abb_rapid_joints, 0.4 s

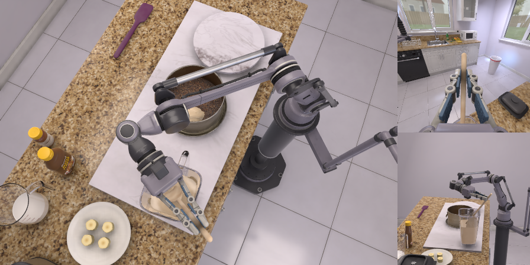R joints -3 33 85 80 105 87, 482 252 367, -31 94 -17, 95 31 0, 11. Camera 484 276 1023, -11 -30 -95, -94 34 0
MoveAbsJ [-3.2,32.9,85.2,80.1,104.9,87.3], vmax, fine, tool0;
g_MoveTo 10.9;

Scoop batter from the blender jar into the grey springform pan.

MoveAbsJ [-0.5,34.6,93.7,81.7,107.8,87.3], vmax, fine, tool0;
g_MoveTo 0.0;
